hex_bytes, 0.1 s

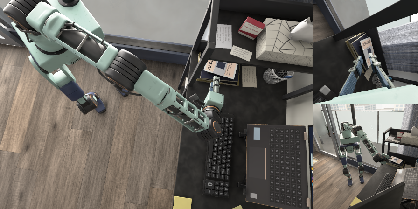R 259 876 270, 27 56 78, 18 -83 53, 26. Camera 986, 0 98 19, 100 0 0

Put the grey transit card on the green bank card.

7FC80270C8008008008EE
